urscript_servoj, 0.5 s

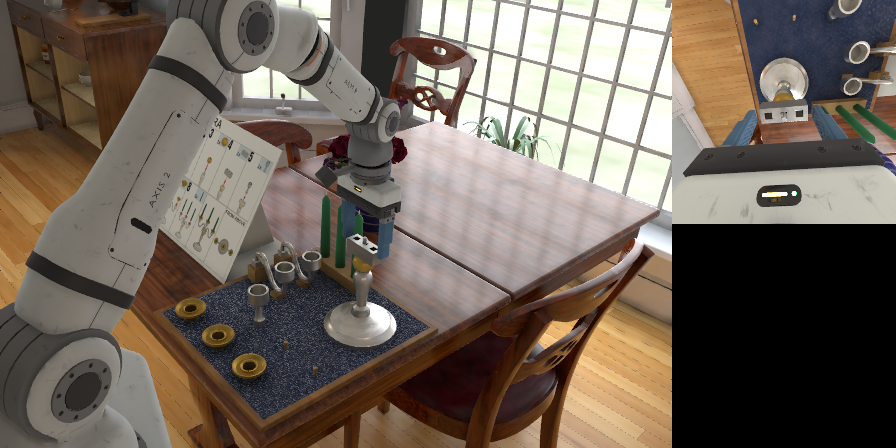R joints -30 37 91 0 52 15, 569 293 200, 0 0 -100, -27 96 0, 80. Torso joints 519. Base. Camera 109 -573 787, 37 79 -49, 91 -41 3
servoj([-0.5225, 0.6535, 1.5855, 0.0003, 0.9050, 0.2537])
rq_move(69)
set_torso([0.519])
set_base([0.000, 0.000, 0.0000])

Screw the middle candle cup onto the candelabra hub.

servoj([-0.6826, 0.5237, 1.7846, -0.0007, 0.8326, -0.1703])
rq_move(120)
